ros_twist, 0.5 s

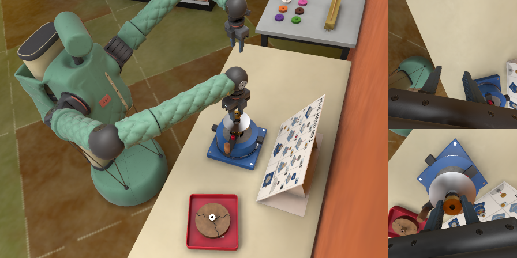R 827 4 226, 0 0 -100, 46 89 0, 35. L 713 342 282, 0 0 -100, 87 -49 0, 44. Base. Camera 1124 -789 1288, -33 50 -80, 91 40 -12

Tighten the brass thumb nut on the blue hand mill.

right_twist: {linear: {x: 0.001, y: 0.001, z: -0.001}, angular: {x: -0.01, y: -0.01, z: -2.02}}
right_gripper: {position: 0.046}
left_twist: {linear: {x: 0.000, y: 0.000, z: 0.000}, angular: {x: 0.00, y: 0.00, z: 0.00}}
left_gripper: {position: 0.044}
cmd_vel: {linear: {x: 0.000, y: 0.000}, angular: {z: 0.000}}
